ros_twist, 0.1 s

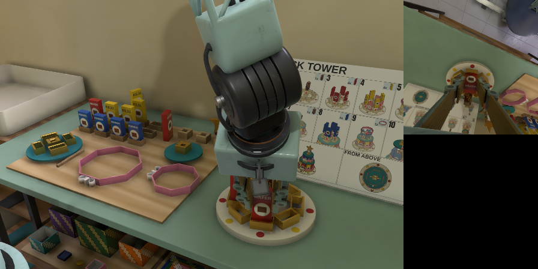R 440 -371 98, 48 13 -87, -26 97 0, 39. Camera -140 -580 551, 77 45 -45, 49 -87 -4

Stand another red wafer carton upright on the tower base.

twist: {linear: {x: 0.000, y: 0.000, z: 0.000}, angular: {x: 0.00, y: 0.00, z: 0.00}}
gripper: {position: 0.050}
